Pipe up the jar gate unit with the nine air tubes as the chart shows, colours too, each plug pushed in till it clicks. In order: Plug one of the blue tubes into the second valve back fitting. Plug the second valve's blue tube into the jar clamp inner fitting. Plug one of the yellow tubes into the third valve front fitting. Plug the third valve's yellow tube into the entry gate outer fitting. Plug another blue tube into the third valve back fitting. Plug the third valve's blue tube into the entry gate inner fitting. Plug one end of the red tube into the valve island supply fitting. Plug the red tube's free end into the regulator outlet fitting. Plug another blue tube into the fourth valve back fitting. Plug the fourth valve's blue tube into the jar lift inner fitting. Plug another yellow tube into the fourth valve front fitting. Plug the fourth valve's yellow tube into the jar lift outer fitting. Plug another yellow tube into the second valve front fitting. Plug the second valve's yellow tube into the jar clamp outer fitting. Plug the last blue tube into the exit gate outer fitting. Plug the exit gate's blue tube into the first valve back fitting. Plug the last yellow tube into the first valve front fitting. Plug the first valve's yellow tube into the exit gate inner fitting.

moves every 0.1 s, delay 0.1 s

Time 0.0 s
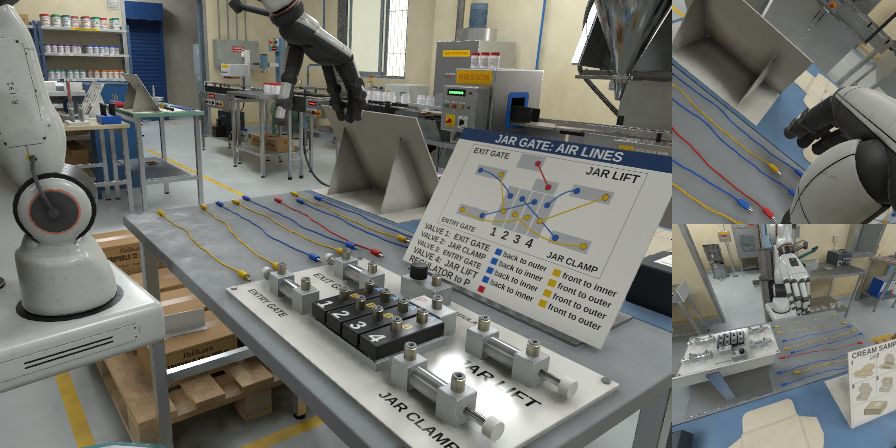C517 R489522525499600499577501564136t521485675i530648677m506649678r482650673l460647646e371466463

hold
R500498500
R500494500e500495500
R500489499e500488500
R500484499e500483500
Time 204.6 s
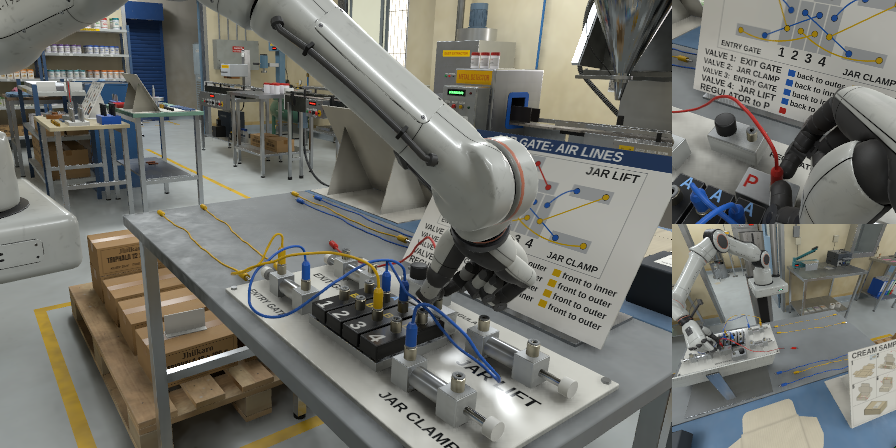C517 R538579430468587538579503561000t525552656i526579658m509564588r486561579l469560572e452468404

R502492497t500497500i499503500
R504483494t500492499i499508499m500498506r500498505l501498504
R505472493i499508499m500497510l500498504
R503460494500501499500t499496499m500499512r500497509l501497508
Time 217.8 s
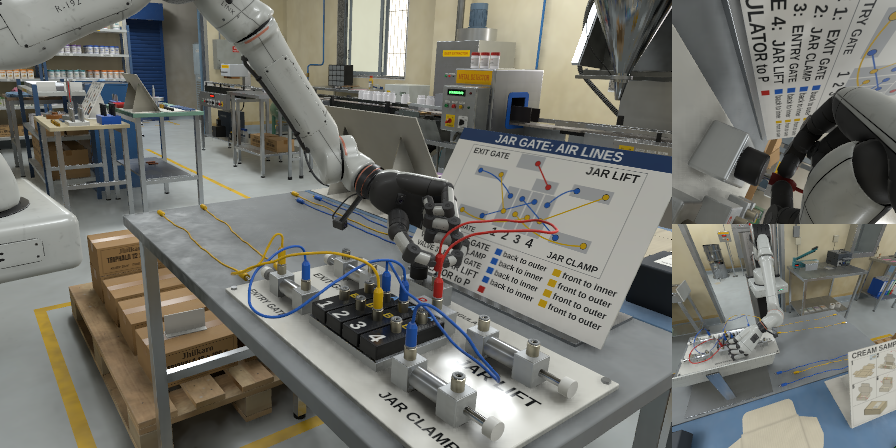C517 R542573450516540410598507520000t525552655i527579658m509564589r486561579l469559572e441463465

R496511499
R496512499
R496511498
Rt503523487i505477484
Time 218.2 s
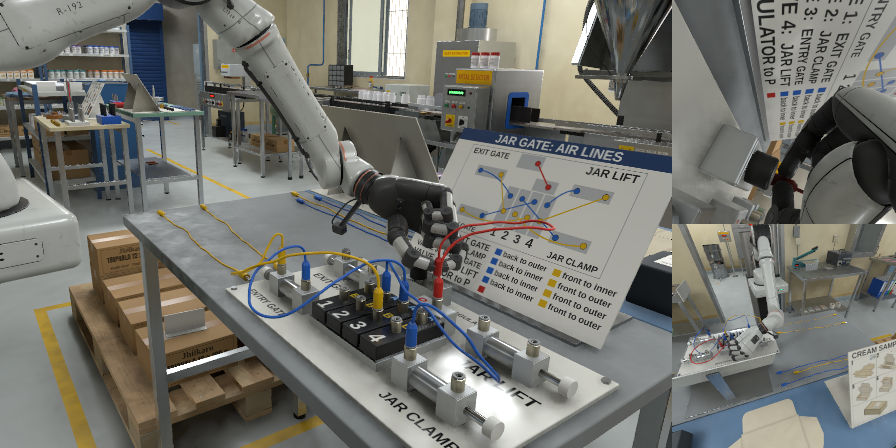C517 R542575450516539409598506520000t524552655i526579658m509564589r486561579l469559572e442464466

hold
hold
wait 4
R497505499500500501500t502512494i502487493
R498502499500500500500t501500500i500499500
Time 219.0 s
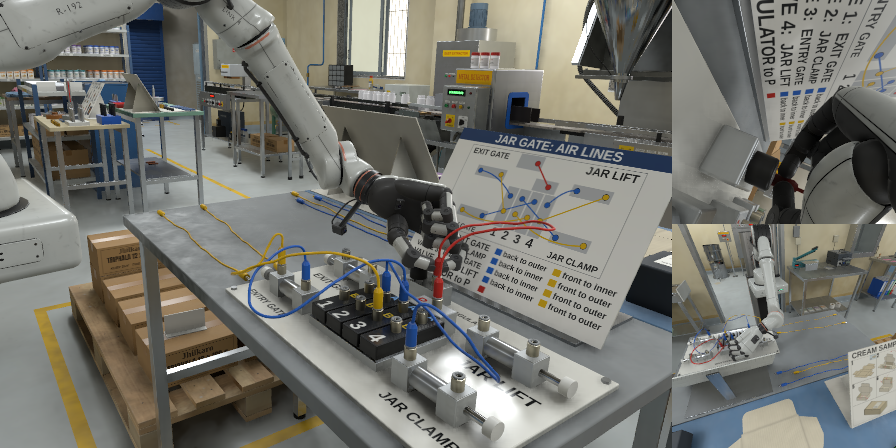C517 R542575450516540410598506520000t523552655i526579658m509564589r486561579l469559572e442465466

R498501499t500499500i500501500
R499499498t500498500i500502500
R500494497t500498500i500502500
R500490497499500501500t500497500i500503500
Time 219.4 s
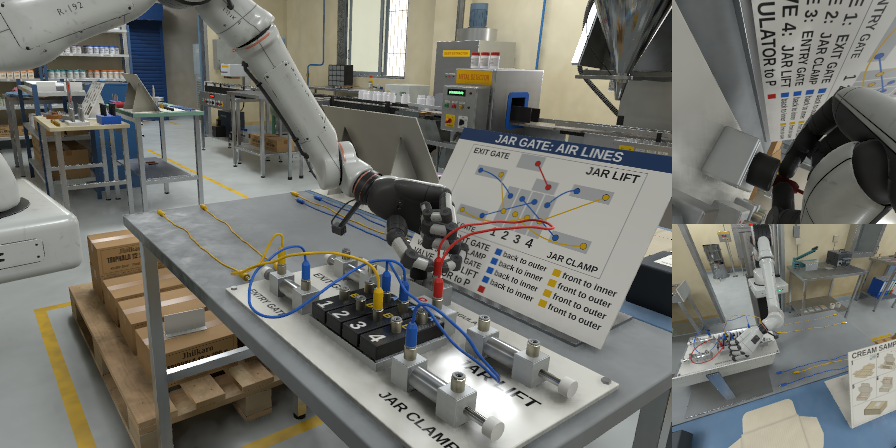C517 R542576451516540410598506520000t523551655i526580658m509564589r486561579l469559572e442464466

R500488497t500492501i499509499m500499506r500498505l501498505
R500489498t501492500m500499508l500498504
R500493499t501497500i499504499m500499508r500497509l501498508
Rt501501500m500500509r500499506l501499505
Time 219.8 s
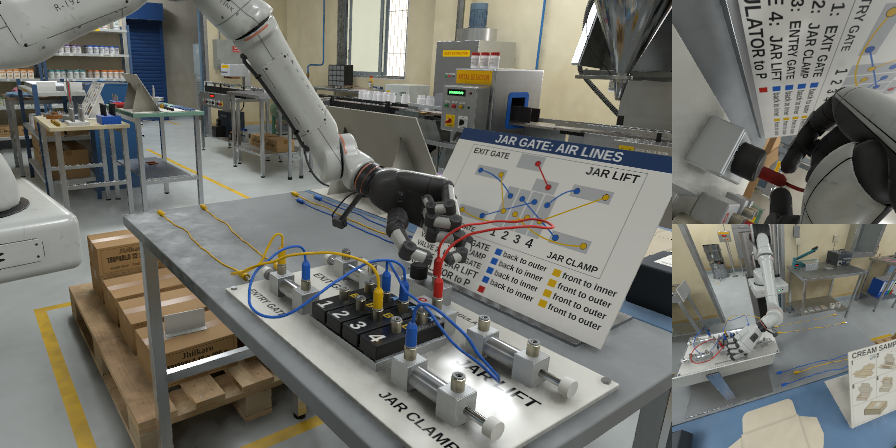C517 R542571449516539409598507520010t524544655i525588657m509563594r486560583l469557575e441461465

Ri500499500m499500508r500500505
Rm500499505r500500503l500500502
Rt500504500i500497500m500500503r500499505l501499504
Rt500505500i501495500
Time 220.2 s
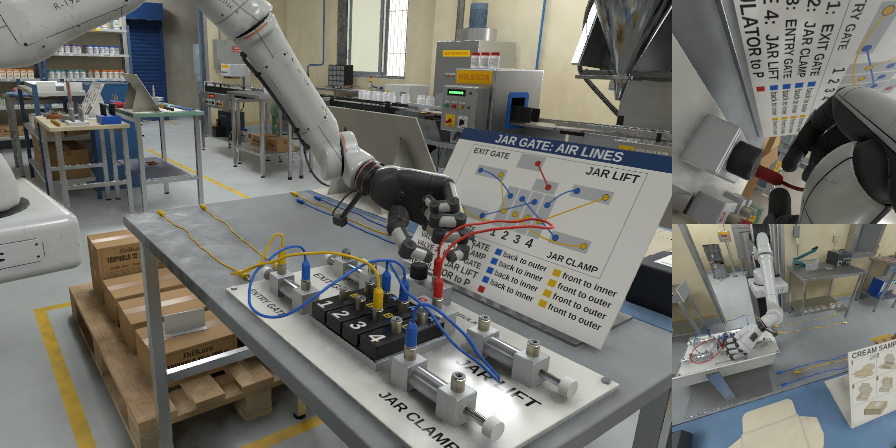C517 R542571449515539409598507520009t525545655i525589657m509562604r486558590l469556581e441461464

Ri501495500r500499502
Rt500503500i501495500
Rt500503500i500495500
Ri500495500
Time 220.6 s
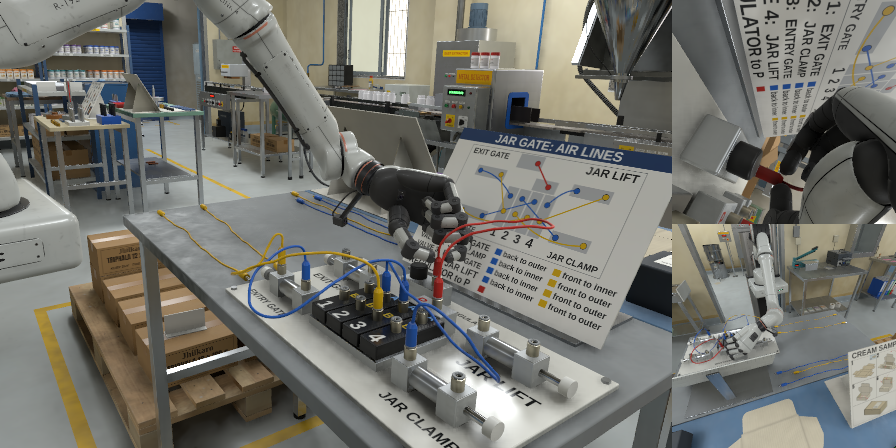C517 R542571449515539409598507520002t525549655i526583657m509562605r486557594l470555584e441461465

Rt500504499i501494499
Rt500504499i501494499
R499499499t500500499i500499499
Rt500504498i500495498m500500499r500500499l500501499
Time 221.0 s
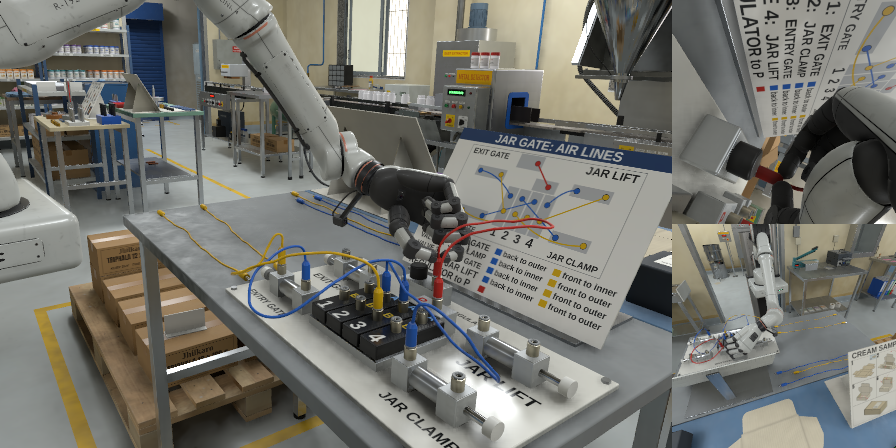C517 R542571450515539409598507520000t525552655i526578657m509562605r486557594l470555584e441461465

Rt500505497i501494497m500500497r500500497l500501498
Rm500500496r500501496l500501497
Rt500504498i501495498
Rt501505498m500500498r500501498
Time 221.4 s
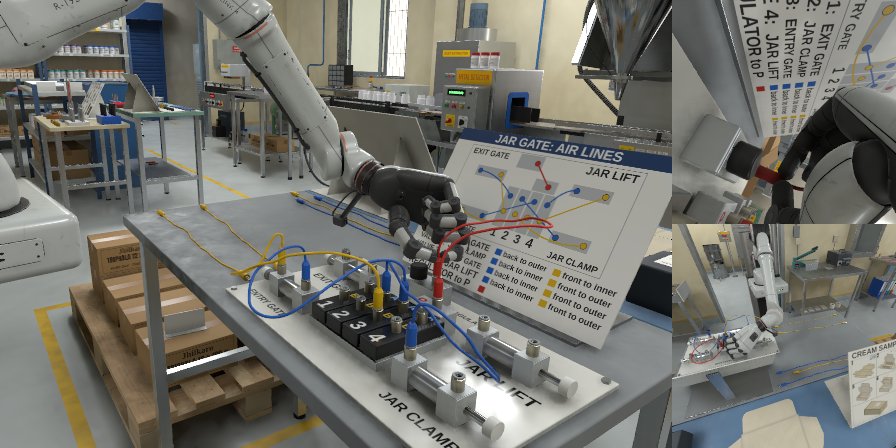C517 R542571449515539409598507520000t525553654i526577657m509562602r486557591l469556582e441461464

Ri501494497m500500498l501500499
Rt500506497r500500498
Rt500507497i501493497m500500498l501500499
R499501499i501493496l500500499
R499503499t501508496i502492496
R498505499t501509496m500500499r500501499l500500499
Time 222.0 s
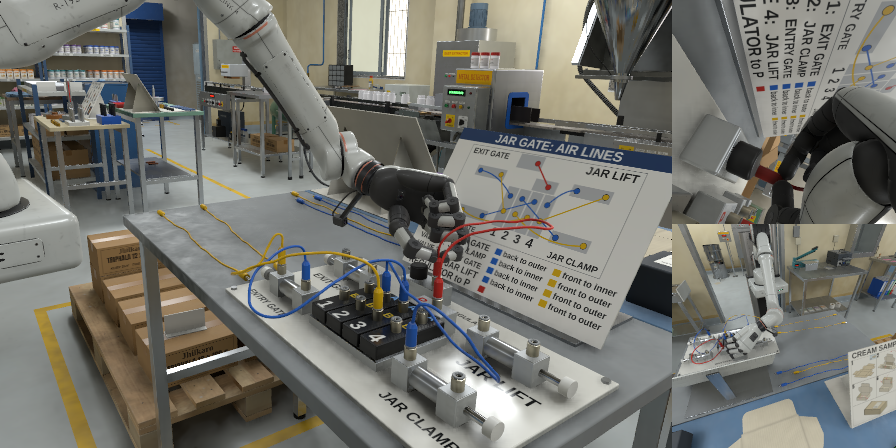C517 R542571449515539409598507520000t524553655i526577657m509562599r486558588l470556580e441461464

R497508499i502491496
R497510499t502510496i502490495m500500499r500501498
R497511499
R497511498t503511495i502489494m500500498l500501499
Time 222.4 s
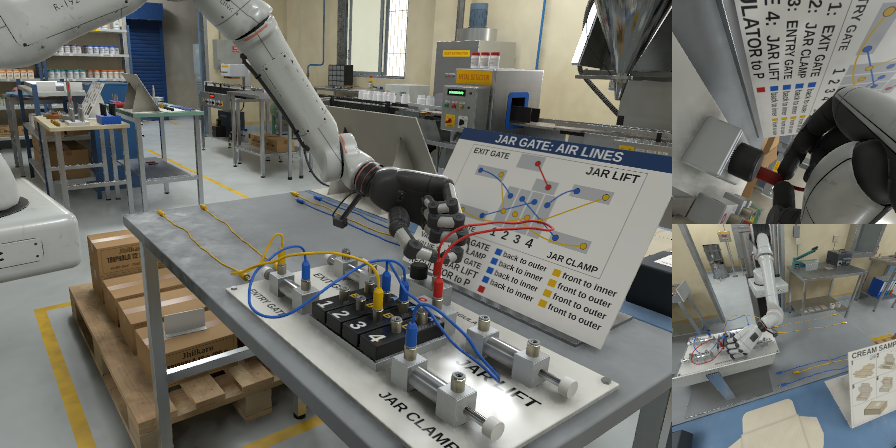C517 R543571450516539409598506520000t523553655i527577657m510562598r486559587l470556579e441462465

hold
Rt505513494i501488493r499500499l501501499
hold
Rt506514494i502487493m500500499r500500499l501500499
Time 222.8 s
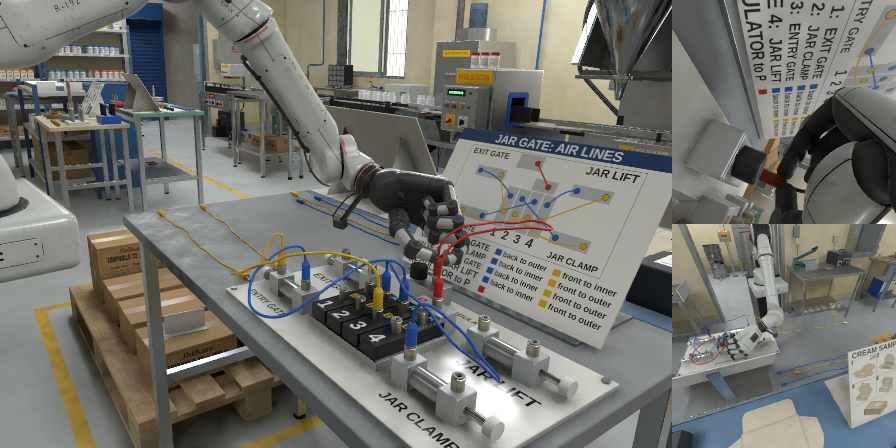C517 R542572450516539409598506520000t520552655i527578657m510562596r486559586l469557578e441463465

hold
Rt507515493i503486493r500500499
R497505498t506510495i502492495m499500502r500500501l501500501
R498503498500500500500t505500498i499502498m499499507r500498504l501499505
R498502499t504493500i498509499m499500509r500497506l500499506
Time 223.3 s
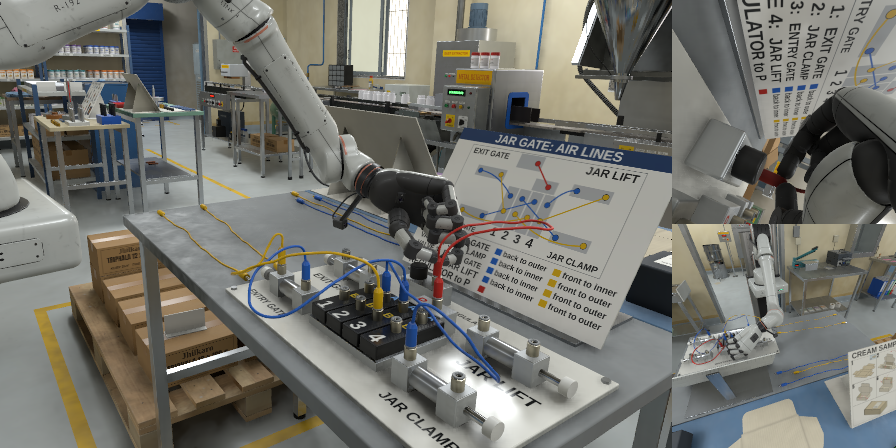C517 R542572450516540410598506520000t520553654i527578657m509562597r486559586l470557578e441462465

R499501499t505492501i498510501m500500507r500497505l500499506
R500497499t503493501i499508501r500500503l500500503
R500495498t501498500i500503500r500501502l500499502
R499495498500500501500r500501502
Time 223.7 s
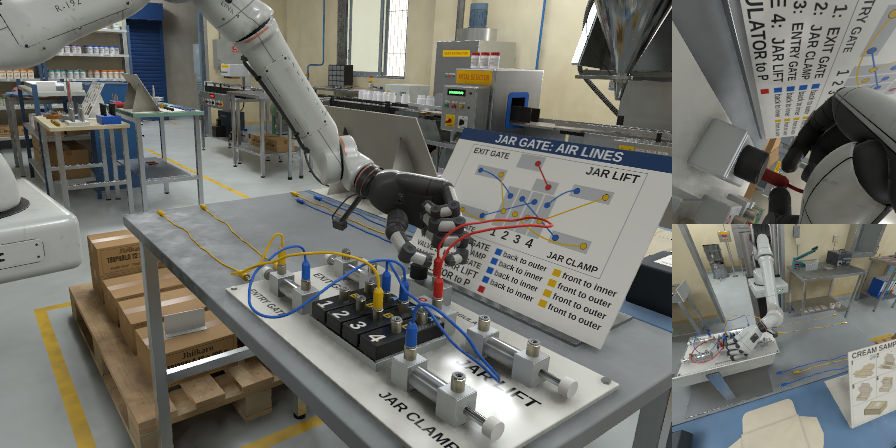C517 R542572450516539409598506520009t525544655i525588656m509562605r486556592l470556584e441462465

R499497498t499501500i500499500
R500498499l501500500
hold
hold
hold
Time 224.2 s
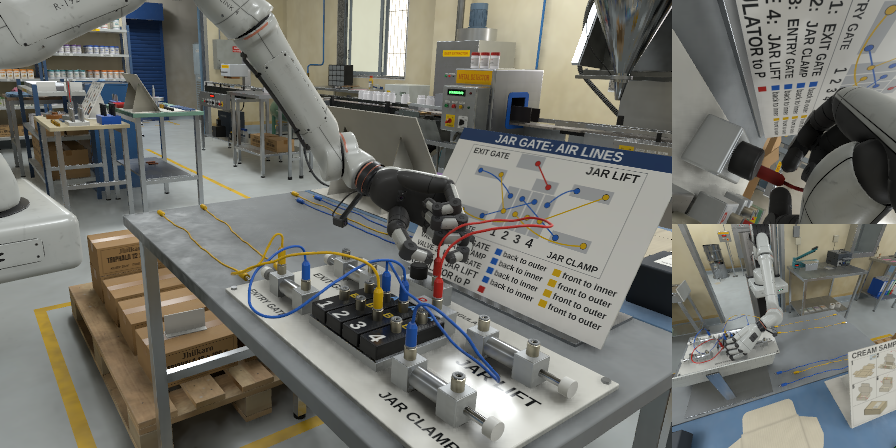C517 R542571449515540409598507520008t524545655i525588656m509562605r486557593l470555585e441461464

Rt500505500i500495500
hold
Ri500495500
Rt500503500i501495500
Ri501495500
